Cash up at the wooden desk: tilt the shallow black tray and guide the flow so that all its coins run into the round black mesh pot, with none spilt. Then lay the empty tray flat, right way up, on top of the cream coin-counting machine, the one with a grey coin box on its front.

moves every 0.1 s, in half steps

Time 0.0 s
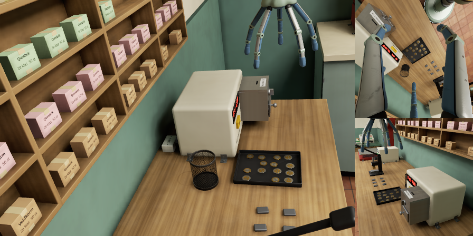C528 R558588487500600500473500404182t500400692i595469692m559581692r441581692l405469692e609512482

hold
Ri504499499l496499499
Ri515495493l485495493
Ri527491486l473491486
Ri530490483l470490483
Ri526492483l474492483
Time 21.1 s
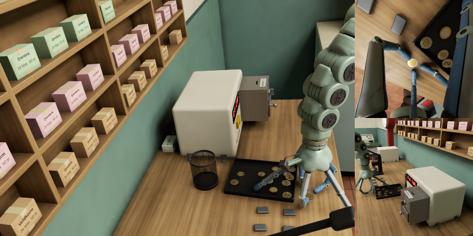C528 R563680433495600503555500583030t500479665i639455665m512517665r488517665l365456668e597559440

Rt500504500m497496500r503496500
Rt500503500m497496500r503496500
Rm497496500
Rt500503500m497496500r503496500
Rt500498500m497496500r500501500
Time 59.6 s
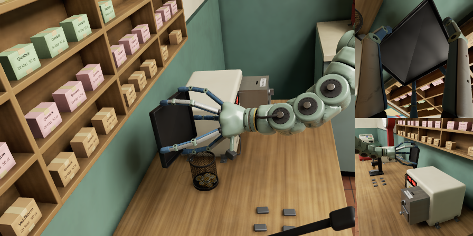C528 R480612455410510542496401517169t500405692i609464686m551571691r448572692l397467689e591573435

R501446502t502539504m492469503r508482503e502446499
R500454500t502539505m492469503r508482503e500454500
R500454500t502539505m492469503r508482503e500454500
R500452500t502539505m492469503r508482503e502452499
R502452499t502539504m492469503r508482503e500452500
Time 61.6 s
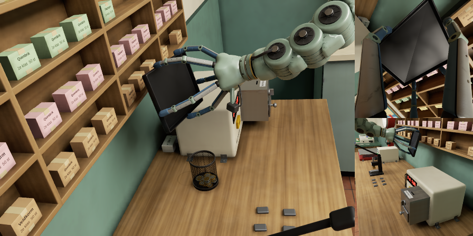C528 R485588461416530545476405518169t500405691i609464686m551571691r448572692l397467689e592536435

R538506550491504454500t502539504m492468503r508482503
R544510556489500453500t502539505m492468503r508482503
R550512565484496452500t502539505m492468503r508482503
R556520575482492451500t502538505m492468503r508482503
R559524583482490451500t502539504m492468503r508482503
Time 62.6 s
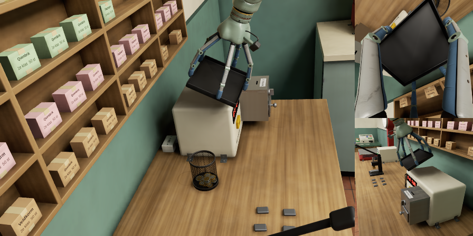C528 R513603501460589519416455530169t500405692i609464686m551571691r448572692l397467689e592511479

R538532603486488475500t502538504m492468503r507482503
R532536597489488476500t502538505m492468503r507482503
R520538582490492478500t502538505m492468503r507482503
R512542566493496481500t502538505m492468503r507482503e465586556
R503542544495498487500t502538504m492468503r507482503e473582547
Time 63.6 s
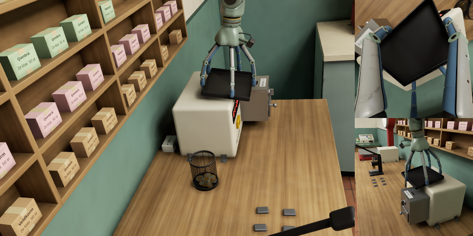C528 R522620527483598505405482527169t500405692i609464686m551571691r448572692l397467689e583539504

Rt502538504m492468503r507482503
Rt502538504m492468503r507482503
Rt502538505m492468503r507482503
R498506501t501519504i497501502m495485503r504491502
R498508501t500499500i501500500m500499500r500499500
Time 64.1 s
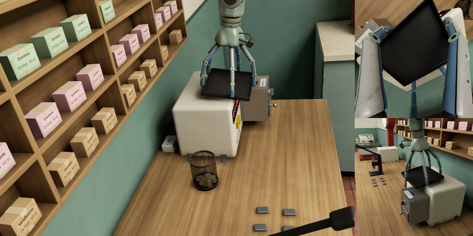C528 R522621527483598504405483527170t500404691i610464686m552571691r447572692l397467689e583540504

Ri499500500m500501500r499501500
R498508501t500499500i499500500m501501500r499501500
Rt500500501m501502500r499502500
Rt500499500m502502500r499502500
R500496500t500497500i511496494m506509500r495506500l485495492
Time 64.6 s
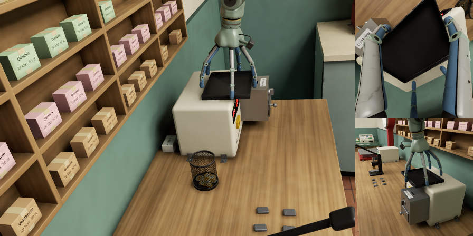C528 R521622527483598505405482527177t500401691i611464685m554574691r445575691l397466689e583541504

R499492496t500498500i515495491l480494489
R500486494501500502500i519494487r497504500l480494488
R500486496i516495488l483495488
R500484494501500502500t500501500i511496491l486496490
R496484495501500504500i506498495l489497491
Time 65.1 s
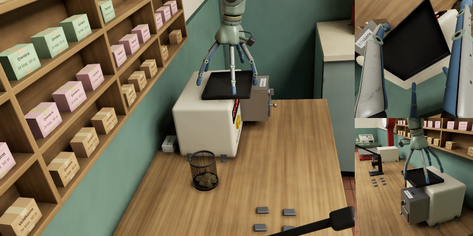C528 R521618526481598505406481527182t500400691i636456668m559582691r441581691l365456669e583536502

R496488495l494498495
Ri503499497
Rl495498495
Rl498499498
Ri503499497
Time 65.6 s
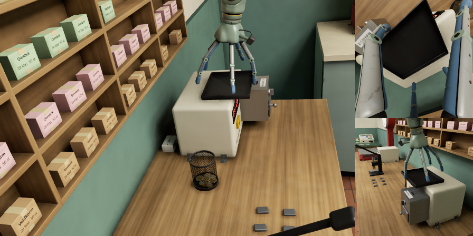C528 R521617525481598505406480526182t500400691i636456668m559582691r441581691l363455667e583533501

R496498501501500502500l498499498
R488494507502500506500l499500499
R478492510503500509500
R472490510502500512500t500501501
R471490509502500512500
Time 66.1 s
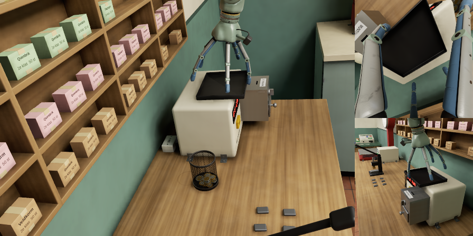C528 R516615527474596507407473526182t500399691i637456667m559582691r441581691l362455666e584533502

R471490509504500511500
R473492508504500511500
R473492508502500512500
R475492507502500512500
R473492508505500513500
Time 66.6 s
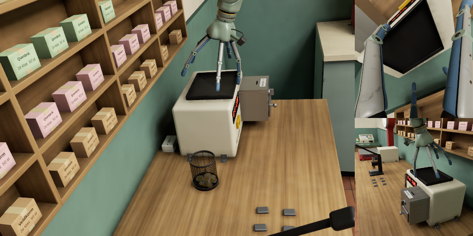C528 R508613529465593510410463525182t500399692i637456667m559582691r441581691l362455665e584534502

R479494506503500509500
hold
Rt500501500
hold
hold
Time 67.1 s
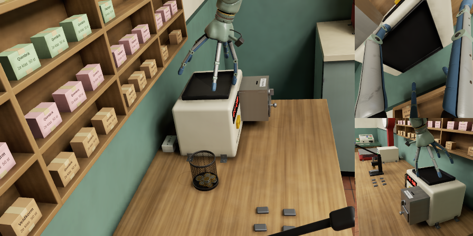C528 R506612530462592511412461525182t500400692i637456667m559582691r441581691l362455665e584534502

R502496499e505494496
R510490498e510480492
R519474495
R529462491
R543454488
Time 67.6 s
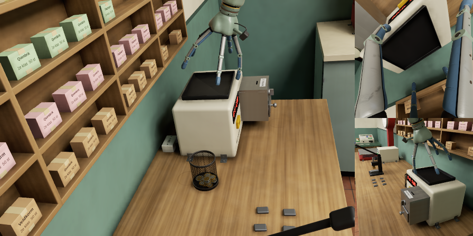C528 R510607529461592511412460525182t500400692i637456667m559582691r441581691l362455665e587525500

R556448483
R570452480
R573462479
R563476481
R550488486
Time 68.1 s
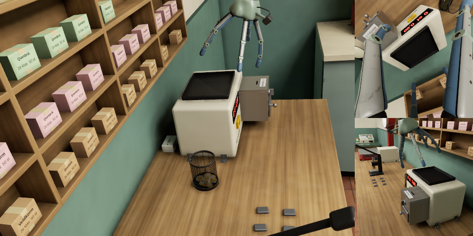C528 R526596524461591511412459524182t500400692i637456667m559582691r441581691l362455665e603502502

R528496494
hold
hold
hold
hold
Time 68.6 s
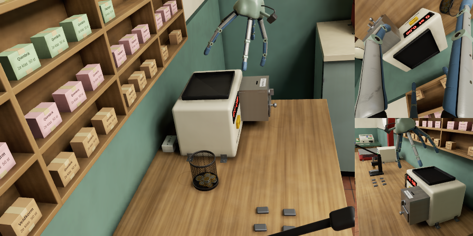C528 R530596523462592511412460525182t500400692i637456667m559582691r441581691l362455665e605500503

hold
hold
hold
hold
hold
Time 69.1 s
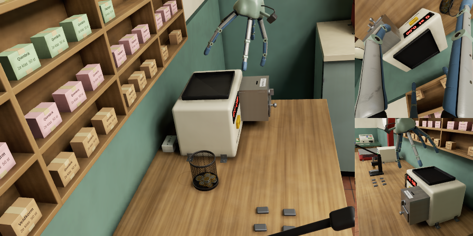C528 R530596523462592511412460525182t500400692i637456667m559582691r441581691l362455665e605500503

hold
hold
hold
hold
hold
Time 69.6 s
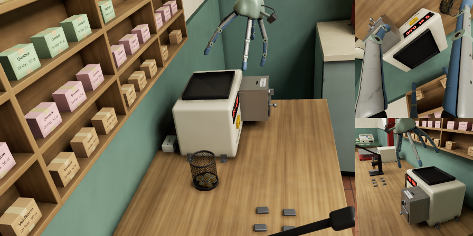C528 R530596523462592511412460525182t500400692i637456667m559582691r441581691l362455665e605500503

done
